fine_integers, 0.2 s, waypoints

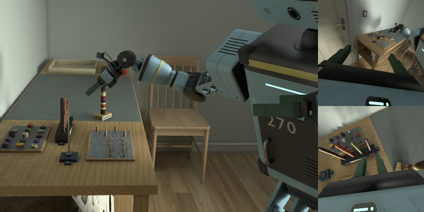R 257 -863 158, 55 -45 -70, -65 -76 -1, 28. L 405 109 393, 21 -95 -23, -98 -21 -5, 110. Base. Camera 1001 497 587, -61 -74 -30, -78 62 6
25667,-86294,15830,25158,-9291,10643,2763,40541,10944,39267,15382,-12955,12622,11000,0,0,0

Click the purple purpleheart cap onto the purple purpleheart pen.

done
